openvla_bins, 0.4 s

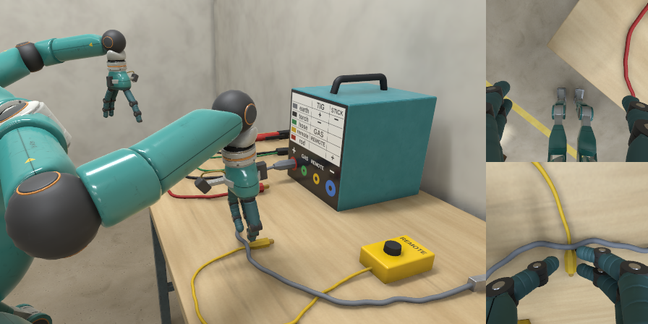R 10 129 670, 11 89 43, -31 -38 87, 19, tips 0 -18 143, 12 19 145, -12 19 145. L -404 -157 1180, 0 94 35, 86 18 -48, 126, tips 0 75 145, 12 -74 147, -12 -74 147. Base. Camera 410, 0 -94 -35

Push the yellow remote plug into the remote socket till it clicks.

134 143 143 128 125 126 58 128 128 128 128 128 128 128 128 128 128 128 128 128 128 128 255 128 128 128 128 128 128 128 128 128 128 128 128
